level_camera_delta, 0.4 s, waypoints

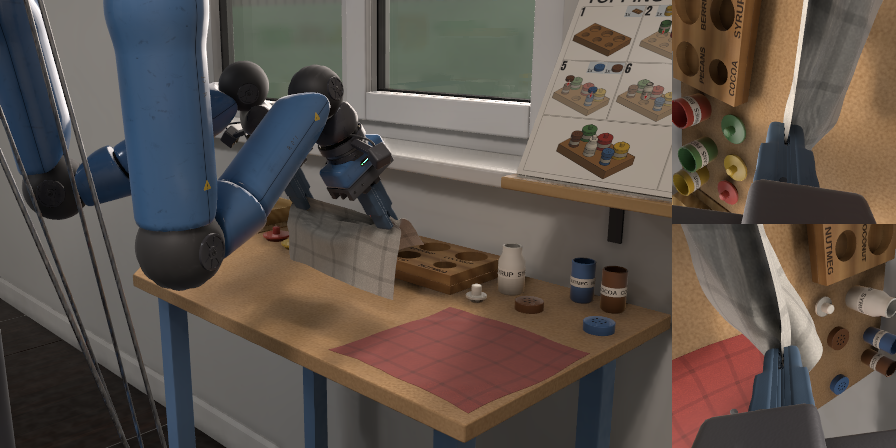R 69 290 1154, 44 86 26, 63 -50 59, 2. L -58 290 1290, 37 87 34, -63 50 -59, 2. Base. Camera 447, 0 25 97, 100 1 0

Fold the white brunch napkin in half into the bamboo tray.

R500499500495503495501 L500498501501500501501 B500500500
